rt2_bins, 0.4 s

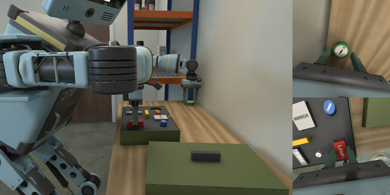R 374 -66 80, 0 0 -100, 20 -98 0, 31. L 627 473 39, 0 0 -100, -98 -21 0, 62. Base. Camera 499 -786 341, -11 97 -23, 99 12 1

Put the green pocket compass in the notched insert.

0 128 128 120 126 128 128 187 128 128 118 128 128 126 140 128 128 128
